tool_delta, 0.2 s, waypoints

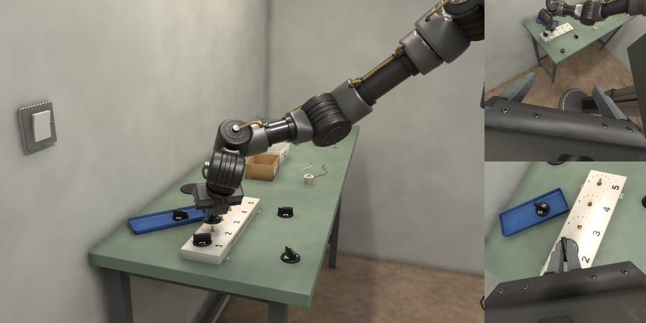R -74 473 1009, -19 77 61, 95 0 30, 8. L 326 69 486, -29 68 68, 91 -1 40, 110. Camera 554, 0 32 95, 100 0 0

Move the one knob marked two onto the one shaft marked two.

R494501507500500500492 L500500500
